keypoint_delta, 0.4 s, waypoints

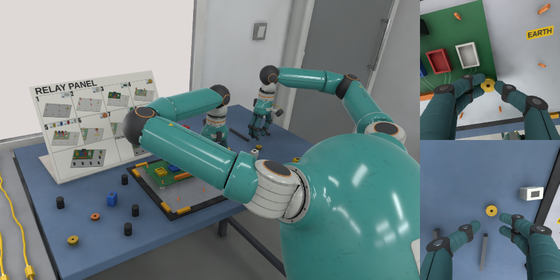R 237 561 1167, -1 100 1, -70 0 -72, 30, tips 0 -24 146, 12 23 147, -12 23 147. L 52 578 955, 0 100 0, 93 0 36, 13, tips 0 15 144, 12 -15 146, -12 -16 146. Base. Camera 623, 4 46 89, 100 -8 0

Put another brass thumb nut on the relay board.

R500500500503499503497499496t500500500i500501500m500500500 L501500499487500482512500519t500485494i500511496m500514495 B500500500
